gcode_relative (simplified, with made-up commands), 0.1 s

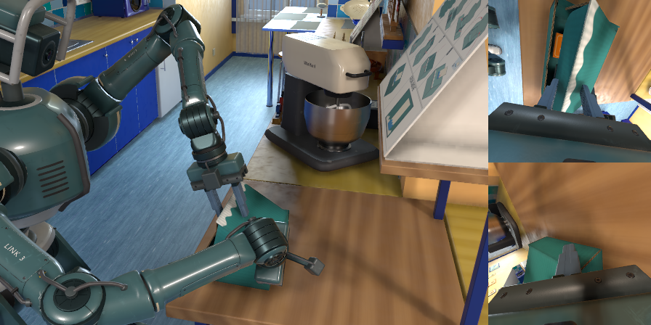R 573 -12 49, 4 71 -70, -1 -70 -71, 0. L 464 41 120, 33 -2 -94, 94 -4 33, 43. Base. Camera 672 -836 658, -19 89 -42, 98 21 1

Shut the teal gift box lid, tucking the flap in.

T2 G91 G1 X0.2 Y-0.5 Z-1.4 A-0.1 B-0.3 C0.0 S39.7
